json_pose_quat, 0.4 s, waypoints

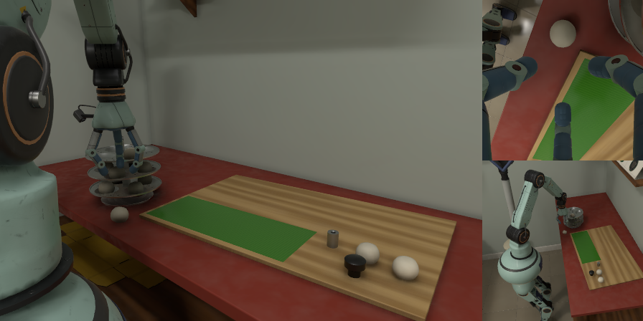R 317 345 141, 0 0 -100, 100 -6 0, 54, tips 0 -35 147, 30 18 147, -30 18 147. Base. Camera -78 -383 362, 72 64 -26, 66 -75 -1
{"arm": {"position": [0.317, 0.345, 0.141], "rotation": [0.002, 0.729, 0.685, 0.000], "gripper": 0.054, "thumb": [0.000, -0.035, 0.147], "index": [0.030, 0.018, 0.147], "middle": [-0.030, 0.018, 0.147]}, "base": [0.000, 0.000, 0.000]}

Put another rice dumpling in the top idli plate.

{"arm": {"position": [0.310, 0.348, 0.100], "rotation": [0.002, 0.550, 0.835, 0.000]}}
